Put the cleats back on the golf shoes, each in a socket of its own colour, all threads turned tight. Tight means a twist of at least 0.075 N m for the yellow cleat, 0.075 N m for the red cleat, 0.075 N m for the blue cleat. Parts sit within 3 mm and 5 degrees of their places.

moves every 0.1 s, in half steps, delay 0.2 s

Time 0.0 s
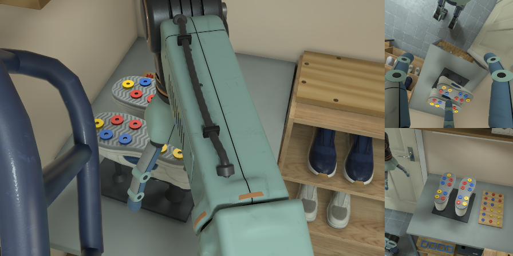C544 R497617352499600500406500534142t500418647i571541647m429541647e515580271

hold
B500499501
B501497503
B503494506
B505492510
B506489514
B507486517
B508483519
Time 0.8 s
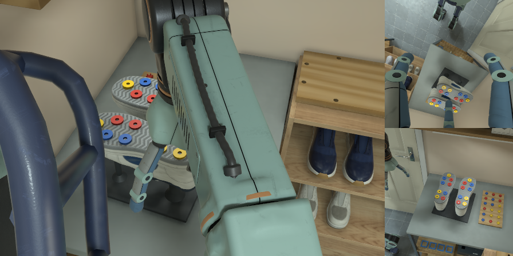C544 R498617352500600500405500532142t500418647i571541647m429541647e518580272

B509481522
B511478525
B513476528
B514474531
B514472533
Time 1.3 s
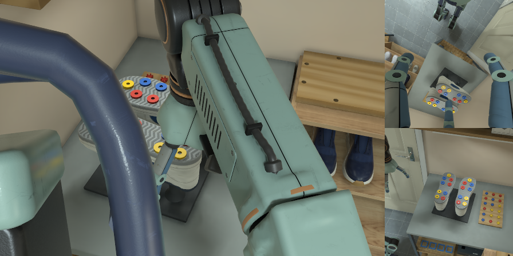C544 R502617352500600500403500524142t500418647i571541647m429541647e530580274

B515470535
B517468537
B518467539
B518465541
B519464543
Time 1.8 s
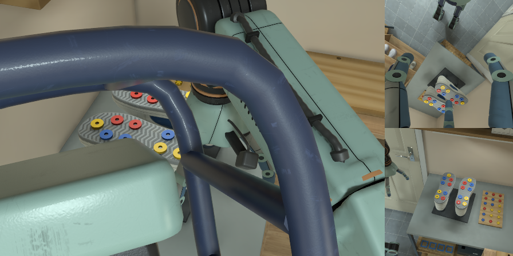C544 R509617353500600500401500511142t500418647i571541647m429541647e547580280

B520464544
B520463545
B520461545
B520461545
B521461546
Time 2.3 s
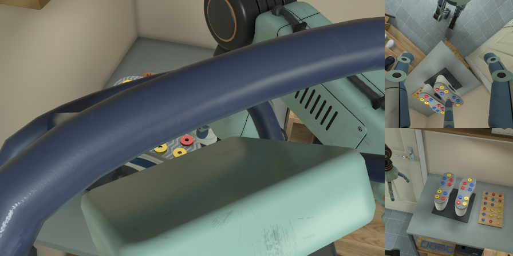C544 R517617356500600500400500494142t500418647i571541647m429541647e567580290

B522461547
B521462545
B520461546
B520462545
B520463544
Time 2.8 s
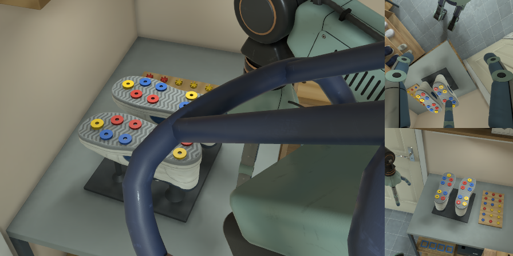C544 R525617360500600500403500477142t500418647i571541647m429541647e586580304

B519464543
B518465541
B518466540
B517468538
B516469536
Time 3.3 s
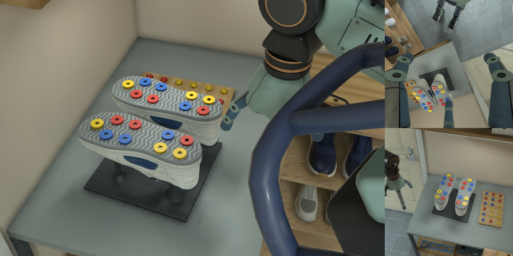C544 R533617366500600500408500460142t500418647i571541647m429541647e601580319

B515471534
B514473531
B513476529
B512478527
B510480524
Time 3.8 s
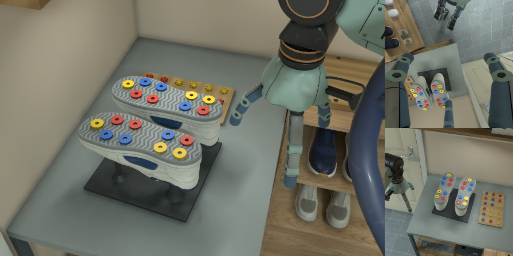C544 R537617370500600500414500450142t500418647i571541647m429541647e611580333

B509482521
B507485517
B506488514
B505490511
B503493508
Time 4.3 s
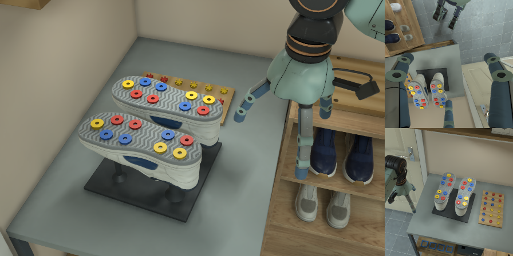C544 R539617374500600499418500443142t500418647i571541647m429541647e616580342

B502496505
hold
hold
hold
hold
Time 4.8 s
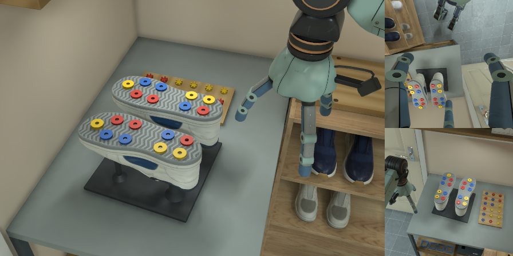C544 R540617375500600499419500441142t500418647i571541647m429541647e616580344

B501499502
B506496509
B516491521
B526485534
B536480546
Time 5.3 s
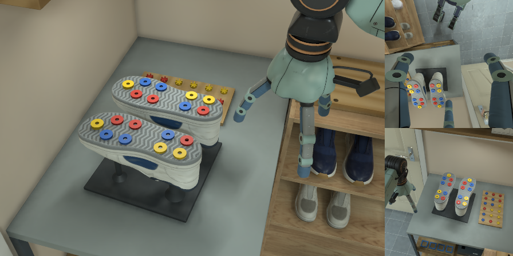C544 R538617375500600500422500438142t500418647i571541647m429541647e616580347

B543476556
B549473565
B554471571
B558469575
B558469576
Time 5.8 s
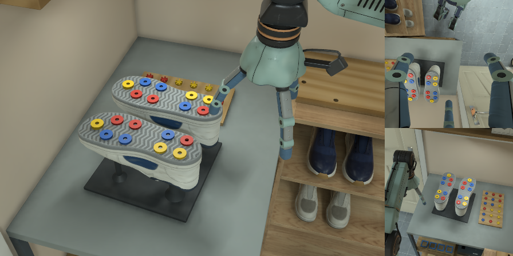C544 R528617384500600500436500423142t500418647i571541647m429541647e609580373

B557470575
B554472571
B550474565
B544476557
B535480547
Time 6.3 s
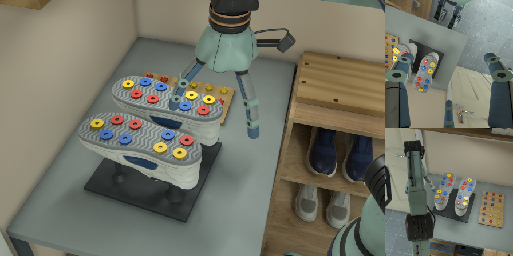C544 R511617392500600500459500409142t500418647i571541647m429541647e593580403

B526485536
B517490523
B507496509
hold
hold
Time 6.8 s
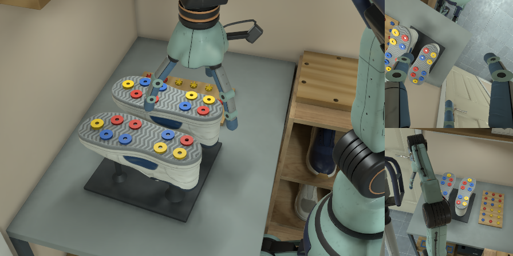C544 R503617394500600499470499405142t500418647i571541647m429541647e584580414

hold
hold
hold
hold
hold
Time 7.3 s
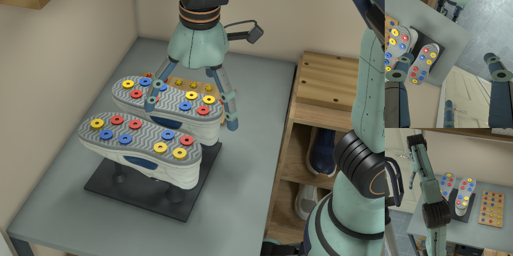C544 R504617393500600499470500405142t500418647i571541647m429541647e584580414

hold
R500502500e502492500
Re504484500
Re506478500
Re506476500
Re508472500
Re508468500
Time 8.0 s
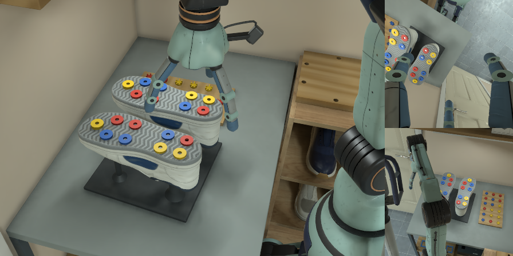C544 R504617393500600500470500405142t500418647i571541647m429541647e585576414

Re508462500
Re508460500
R500502500e508458500
Re506458500
Re504458500
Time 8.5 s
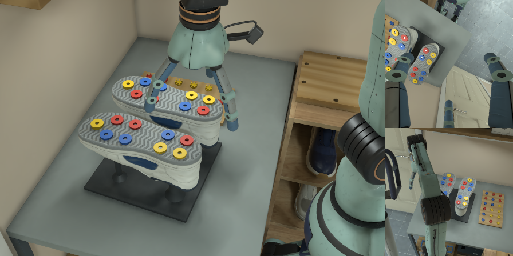C544 R504617393500600500470500405142t500418647i571541647m429541647e587566414

Re504458500
Re502456498
Re502454498
Re500454498
R500500502e500460498
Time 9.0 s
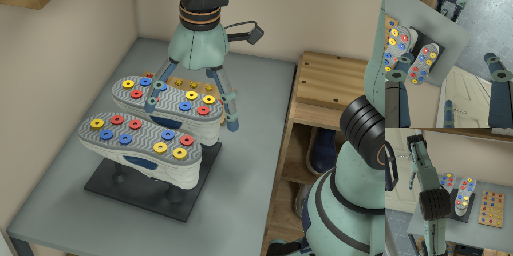C544 R504617393500600499470500405142t500418647i571541647m429541647e588554414

R500498500e500466498
Re498474498
Re498480498
R500498500
hold
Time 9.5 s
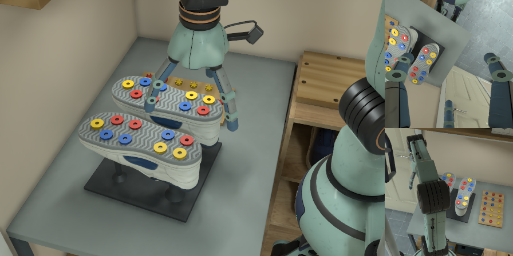C544 R504617393500600499470500405142t500418647i571541647m429541647e587545413

hold
hold
hold
hold
R497508514t500512500i490494500m510494500
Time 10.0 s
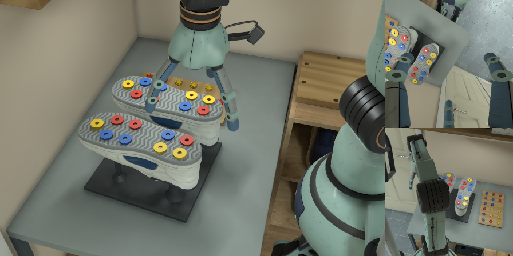C544 R504617393500600499470500405142t500418647i571541647m429541647e587545413

R496516532500502500500
R493526552500504500500t500511500i491495500m509495500
R490532567500506500500t500507499i491495499m509495499
R489536579502506500500t500506500i491495500m509495500
R489538583502506500500t500505500i491495500m509495500
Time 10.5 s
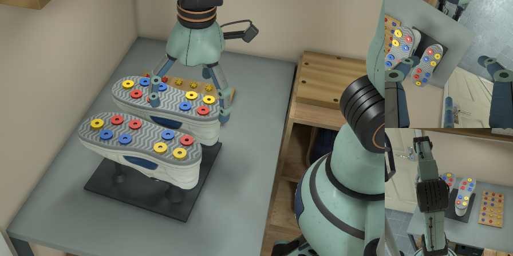C544 R502623403500600499467499405121t500432647i559534647m441534647e587545412

R489536583502506500500t500506500i490494500m510494500
R489536585502506500500t500507500i490494500m510494500
R489536585502506502500t500508500i490494500m510494500
R489536587502506502500t500508500i490494500m510494500
R487534587502506500500t500508500i490494500m510494500
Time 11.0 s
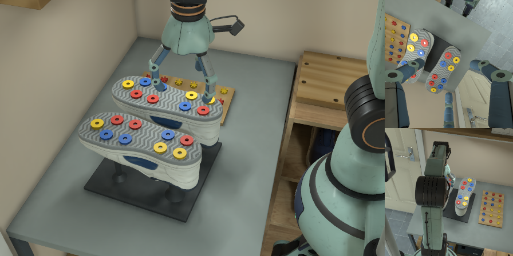C544 R499633426500600499462499407091t500442647i544526647m455526647e581546412

R487534585502508500500t500508500i490494500m510494500
R485536585502508500500t500508500i489494500m511494500
R487536585502508500500t500511500i489494500m511494500
R485536585502508500500t500512500i489494500m511494500
R485536585502508500500t500512500i490494500m510494500
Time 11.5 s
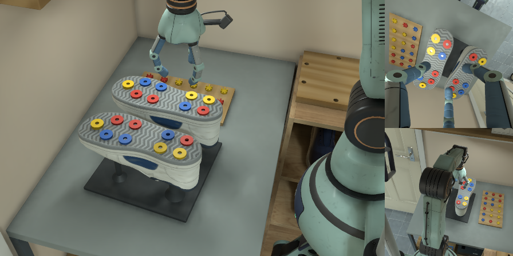C544 R495643452501600499455500411056t500457647i528516647m472516647e569548418

R485538583502510502500t500512500i495497500m505497500
R483540583502510502500t500513500i496498500m504498500
R483540581502508500500t500503499i495497498m505497498
R481542581500508500500t500512495i482490491m518490491
R481544581500508500500t500504499i496497498m504497498
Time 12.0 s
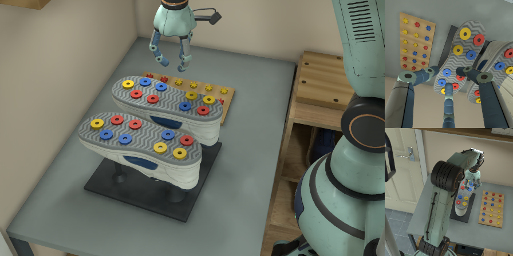C544 R491653472500600499449500414034t500472647i520512647m480512647e556554429

R481544579502508502500t500514496i488493494m512493494
R478546577502510502500t500498503i510505505m491506505
R478548575502510500500t500498502i509505504m491505504
R476550575502508500500
R476550575502508502500
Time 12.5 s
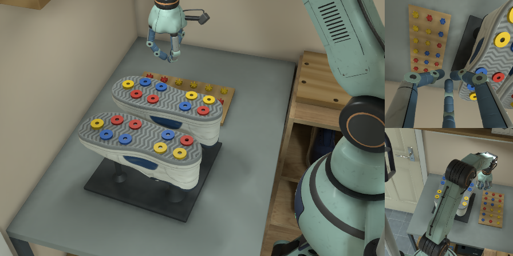C544 R485667496501600499441500419025t500478646i517510646m483510646e545566444

R476552572502508502500
R476554570502508500500
R474558570502508500500
R472560568502508502500
R472562566500508502500
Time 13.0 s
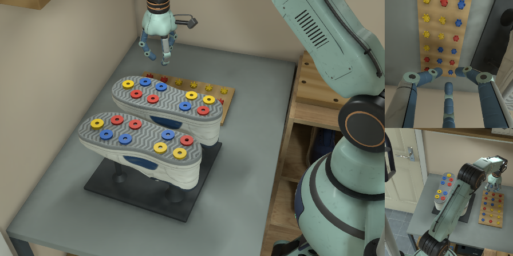C544 R478680513501600500436500423030t500477646i520511647m480511647e535583458

R472560562500508500500
R471562560502506500500
R471564558502506502500
R473558548502506502500
R478550539502506502500e485590525
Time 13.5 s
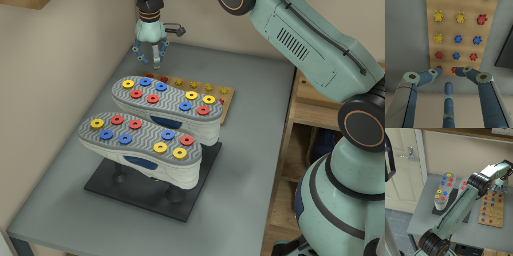C544 R471697530501600499431500428030t500477646i520511647m480511647e528609471

R484536527502504502500e495562516
R489524517504504504500e494530508
R496516506
R500502502
hold
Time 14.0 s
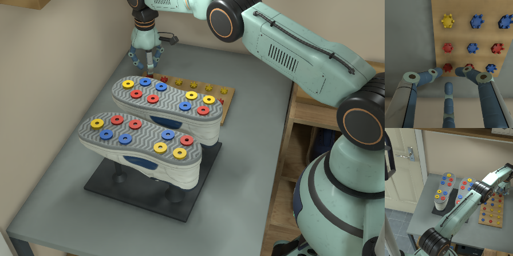C544 R467706537499600501428500431030t500477646i520511647m480511647e526624475

hold
R500514502
R502526502
R504532502
R502528502
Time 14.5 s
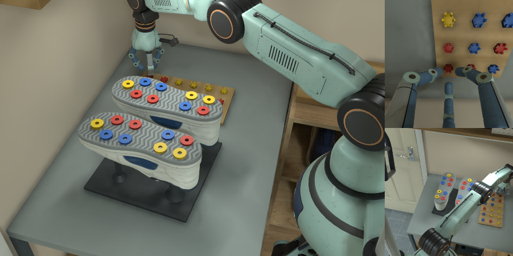C544 R467708537499600501428500431030t500477646i520511647m480511647e526626475

R500522500
R500516500
R500510500
hold
hold
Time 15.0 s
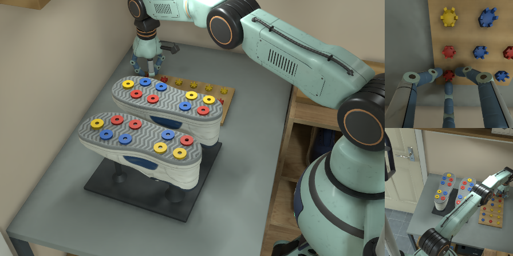C544 R467713537499600501428500431030t500477646i520511646m480511647e526629476

Rt500505500i496498500m504498500
hold
Rm505498500
Rt500505500i496498500m505498500
Rt500505500i496498500m504498500
Rm504497500
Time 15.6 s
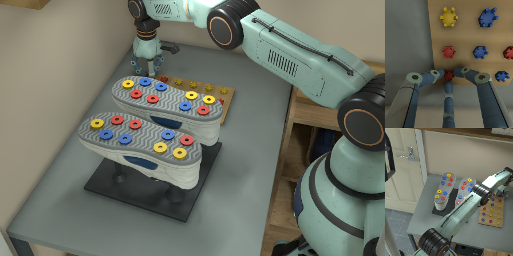C544 R467713537499600501428500431021t500482646i517509646m484509647e526629476

Rt500499500i495498500m500499500
Rt500502499i498499499m502498499
Rt500505498i496498498m505497497
Ri497499498
R500494500
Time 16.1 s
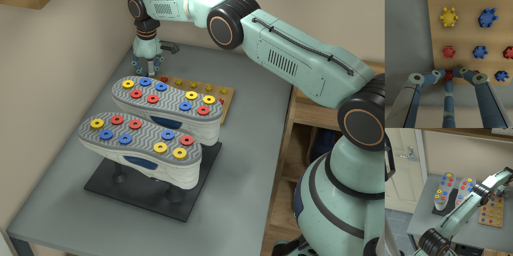C544 R467713537499600501428500431018t500483647i515508647m485508647e526629476

R500480500i496498498
R502460492498496498500
R505440480498486498500m504496498
R510418461498478498500
R516402439500474498500
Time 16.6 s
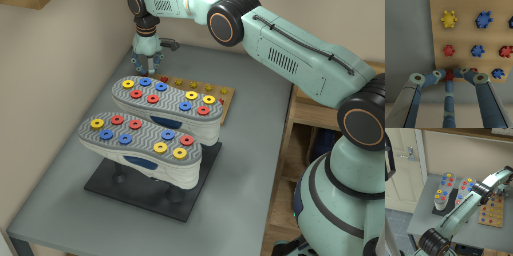C544 R467708536500600500430500429017t500485647i515509646m486509647e526621474

R520396423500470498500
R523398413498466500500
R525408406498462500500
R526416400498460498500
R528424394500460498500
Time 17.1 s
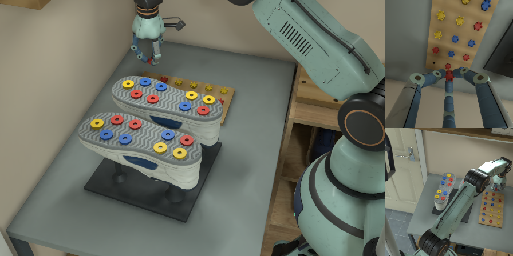C544 R473680515499600501455500411017t500485647i515509646m486509647e533585459

R528432390500458498500
R529438386498456498500
R531448382498456498500
R531458380498456498500
R533466376498458498500
